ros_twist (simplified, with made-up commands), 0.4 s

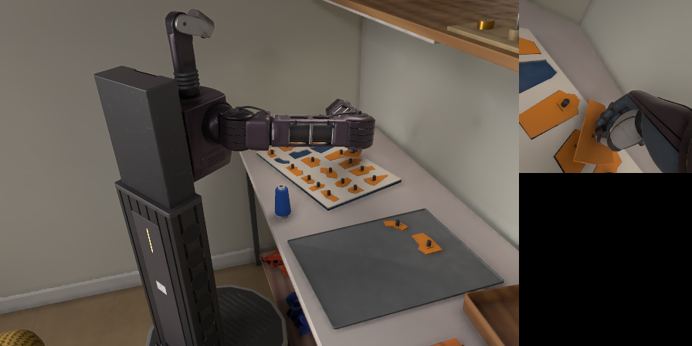R 569 -199 64, 1 0 -100, 99 -10 1, 4, tips 12 31 104, 20 48 105, 5 48 105, -8 36 47, -19 35 43. Base. Camera -646 -954 782, 61 62 -49, 68 -73 -8

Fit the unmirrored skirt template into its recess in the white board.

twist: {linear: {x: 0.050, y: 0.215, z: -0.002}, angular: {x: 0.01, y: -0.01, z: -0.71}}
gripper: {position: 0.000}
thumb: {thumb_x: 0.000, thumb_y: 0.000, thumb_z: 0.000}
index: {index_x: 0.000, index_y: 0.000, index_z: 0.000}
middle: {middle_x: 0.000, middle_y: 0.000, middle_z: 0.000}
ring: {ring_x: 0.000, ring_y: 0.000, ring_z: 0.000}
little: {little_x: 0.000, little_y: 0.000, little_z: 0.000}
cmd_vel: {linear: {x: 0.000, y: 0.000}, angular: {z: 0.000}}
